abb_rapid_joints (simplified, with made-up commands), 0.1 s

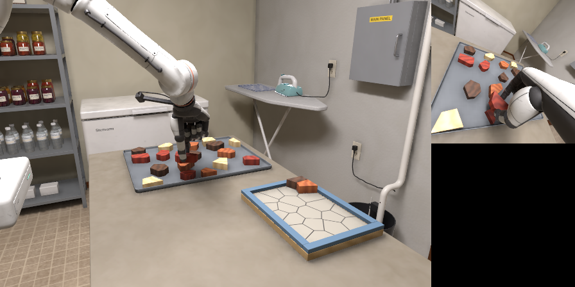R joints 5 29 102 38 53 -117, 643 80 933, -1 1 -100, 48 87 1, 17, tips 21 40 177, 21 93 178, 9 63 92, -15 60 82, -31 58 75. Torso joints 554. Base. Camera 382 -844 1283, 35 88 -32, 93 -38 -2
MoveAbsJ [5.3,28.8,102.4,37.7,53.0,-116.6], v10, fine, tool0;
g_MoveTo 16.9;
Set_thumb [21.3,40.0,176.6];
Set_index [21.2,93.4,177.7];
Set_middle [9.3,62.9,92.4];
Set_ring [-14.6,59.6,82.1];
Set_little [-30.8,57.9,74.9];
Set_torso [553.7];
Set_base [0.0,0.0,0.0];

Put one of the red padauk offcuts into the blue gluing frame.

MoveAbsJ [7.4,29.2,101.7,39.9,47.1,-109.7], v300, fine, tool0;
g_MoveTo 1.6;
Set_thumb [21.6,46.5,175.3];
Set_index [21.8,87.6,176.4];
Set_middle [9.1,62.7,92.8];
Set_ring [-14.9,60.1,81.7];
Set_little [-30.2,57.8,74.9];
Set_base [0.0,-0.1,0.0];
